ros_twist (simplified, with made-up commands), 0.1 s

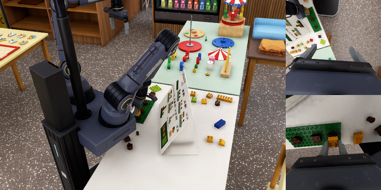R 270 -90 58, -9 20 -97, -92 -39 0, 31. L 415 162 457, 0 0 -100, 0 100 0, 110. Base. Camera -621 -1061 1118, 57 58 -58, 69 -72 -5

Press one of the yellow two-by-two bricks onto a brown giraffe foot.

right_twist: {linear: {x: 0.000, y: 0.000, z: 0.000}, angular: {x: 0.00, y: 0.00, z: 0.00}}
right_gripper: {position: 0.021}
left_twist: {linear: {x: 0.000, y: 0.000, z: 0.000}, angular: {x: 0.00, y: 0.00, z: 0.00}}
left_gripper: {position: 0.110}
cmd_vel: {linear: {x: 0.000, y: 0.000}, angular: {z: 0.00}}
